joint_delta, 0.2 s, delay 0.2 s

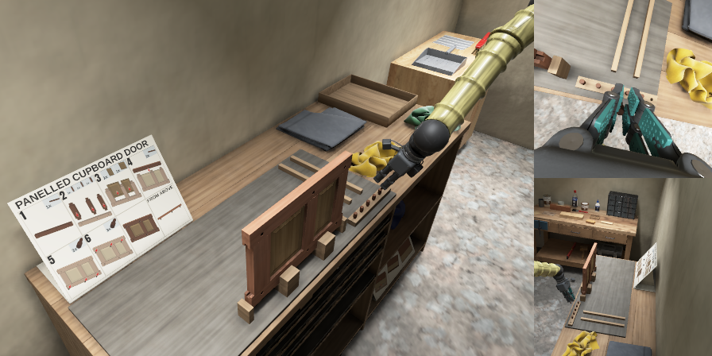R joints 128 41 37 121 -107 -60 100, 718 -260 148, 40 -21 -89, -36 -93 6, 11. Torso joints 680. Base. Camera 680 794 918, 30 -73 -61, -93 -38 0

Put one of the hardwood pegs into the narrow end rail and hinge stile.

R447367528534319389765489 B500500500
